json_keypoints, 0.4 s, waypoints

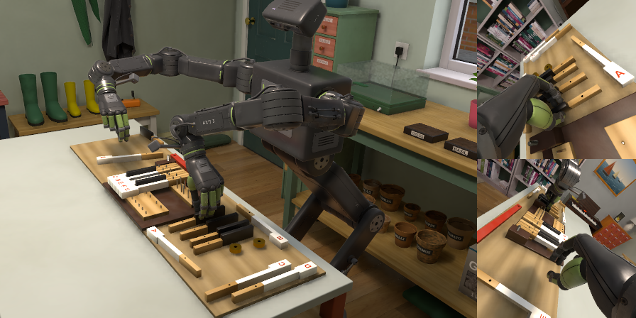R 497 -240 118, 1 21 -98, 12 97 20, 19, tips 15 30 124, 24 64 126, 7 63 125, -10 40 66, -22 39 59. L 455 177 43, 0 0 -100, 2 -100 0, 15, tips 15 -31 124, 24 -62 125, 7 -62 126, -10 -40 66, -21 -39 60. Base. Camera 1024 1142 675, -53 -75 -40, -83 56 4
{"right": {"points": [496.7, -264.5, 235.5, 495.1, -258.8, 114.1, 499.7, -220.9, 122.0], "thumb": [15.3, 29.8, 124.2], "index": [23.8, 64.2, 125.8], "middle": [6.6, 63.4, 125.1], "ring": [-10.1, 40.0, 66.0], "little": [-21.7, 39.2, 59.5]}, "left": {"points": [454.5, 177.0, 163.3, 455.0, 158.8, 43.4, 454.1, 194.2, 43.2], "thumb": [15.4, -31.2, 124.4], "index": [23.6, -61.8, 125.3], "middle": [6.6, -61.6, 125.7], "ring": [-9.5, -40.3, 65.9], "little": [-21.4, -38.6, 59.5]}, "base": [0.0, 0.0, 0.000]}

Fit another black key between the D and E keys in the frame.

{"right": {"points": [496.5, -264.6, 235.5, 494.9, -258.9, 114.0, 499.5, -221.0, 122.0], "thumb": [15.2, 30.3, 124.3], "index": [23.8, 64.3, 125.8], "middle": [6.6, 63.2, 125.3], "little": [-20.9, 38.8, 59.6]}, "left": {"points": [454.5, 176.8, 163.3, 454.8, 166.3, 43.4, 454.3, 186.3, 43.3], "thumb": [15.4, -37.2, 124.4], "index": [23.7, -55.8, 125.4], "middle": [6.6, -54.4, 124.8], "little": [-21.2, -38.6, 59.6]}}
